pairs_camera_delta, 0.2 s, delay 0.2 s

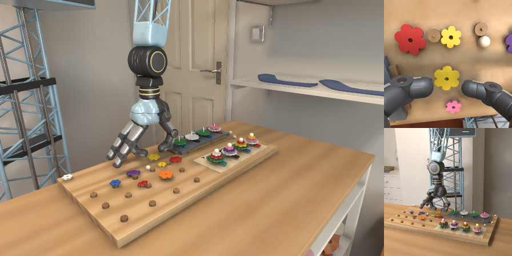R -121 78 797, 0 95 32, -83 18 -53, 35, tips 0 -31 157, 30 122 159, 0 27 159, -30 122 159. Camera 373, -1 -95 -32

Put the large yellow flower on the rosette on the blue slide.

position x=+1 y=+15 z=+5 grip=+1 thumb thumb_x=+0 thumb_y=+0 thumb_z=+1 index index_x=+0 index_y=+2 index_z=-2 middle middle_x=+0 middle_y=+1 middle_z=+1 ring ring_x=+0 ring_y=+3 ring_z=-2
